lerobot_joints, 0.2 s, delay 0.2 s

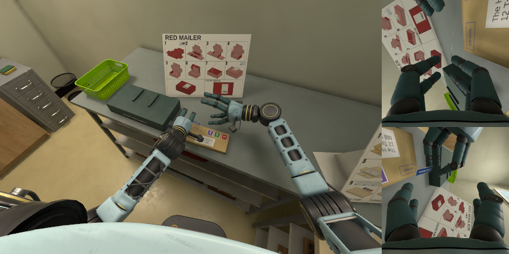R joints 29 17 -29 79 94 -59 -74, 550 14 929, 19 94 -28, -2 28 96, 112, tips 19 -67 131, 19 66 131, -19 66 131, -19 -66 131. L joints -4 9 -29 116 -26 -53 20, 528 101 885, 89 -5 -45, -42 29 -86, 18, tips 19 18 132, 19 -17 131, -19 -17 131, -19 17 131. Torso joints 704. Base. Head 10 54. Camera 125 12 1394, 57 11 -81, 18 -98 0
{"right_j1.pos": 29.2, "right_j2.pos": 17.2, "right_j3.pos": -29.0, "right_j4.pos": 79.4, "right_j5.pos": 93.5, "right_j6.pos": -59.1, "right_j7.pos": -74.5, "right_grip.pos": 100, "right_thumb_x.pos": 18.6, "right_thumb_y.pos": -66.7, "right_thumb_z.pos": 130.6, "right_index_x.pos": 18.6, "right_index_y.pos": 66.3, "right_index_z.pos": 131.2, "right_middle_x.pos": -18.6, "right_middle_y.pos": 66.4, "right_middle_z.pos": 131.1, "right_ring_x.pos": -18.6, "right_ring_y.pos": -65.8, "right_ring_z.pos": 131.2, "left_j1.pos": -4.4, "left_j2.pos": 9.1, "left_j3.pos": -28.9, "left_j4.pos": 116.3, "left_j5.pos": -26.4, "left_j6.pos": -52.6, "left_j7.pos": 19.6, "left_grip.pos": 17, "left_thumb_x.pos": 18.6, "left_thumb_y.pos": 17.9, "left_thumb_z.pos": 131.5, "left_index_x.pos": 18.6, "left_index_y.pos": -16.8, "left_index_z.pos": 131.2, "left_middle_x.pos": -18.6, "left_middle_y.pos": -16.6, "left_middle_z.pos": 130.8, "left_ring_x.pos": -18.6, "left_ring_y.pos": 17.0, "left_ring_z.pos": 131.3, "t1.pos": 704.2, "forward.pos": 0.0, "left.pos": 0.0, "turn_left.pos": 0.0, "pan.pos": 10.3, "tilt.pos": 54.4}

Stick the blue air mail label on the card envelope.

{"right_j1.pos": 29.2, "right_j2.pos": 17.1, "right_j3.pos": -29.0, "right_j4.pos": 79.4, "right_j5.pos": 93.5, "right_j6.pos": -59.1, "right_j7.pos": -74.5, "right_grip.pos": 100, "right_thumb_x.pos": 18.7, "right_thumb_y.pos": -66.8, "right_thumb_z.pos": 130.6, "right_index_x.pos": 18.6, "right_index_y.pos": 65.5, "right_index_z.pos": 131.2, "right_middle_x.pos": -18.6, "right_middle_y.pos": 66.3, "right_middle_z.pos": 130.6, "right_ring_x.pos": -18.6, "right_ring_y.pos": -65.9, "right_ring_z.pos": 131.1, "left_j1.pos": -4.7, "left_j2.pos": 8.2, "left_j3.pos": -29.6, "left_j4.pos": 114.5, "left_j5.pos": -28.1, "left_j6.pos": -51.1, "left_j7.pos": 20.6, "left_grip.pos": 15, "left_thumb_x.pos": 18.6, "left_thumb_y.pos": 16.2, "left_thumb_z.pos": 131.0, "left_index_x.pos": 18.6, "left_index_y.pos": -16.5, "left_index_z.pos": 131.2, "left_middle_x.pos": -18.6, "left_middle_y.pos": -16.7, "left_middle_z.pos": 130.7, "left_ring_x.pos": -18.6, "left_ring_y.pos": 16.5, "left_ring_z.pos": 131.2, "t1.pos": 704.2, "forward.pos": 0.2, "left.pos": 0.1, "turn_left.pos": 0.0, "pan.pos": 10.4, "tilt.pos": 54.4}
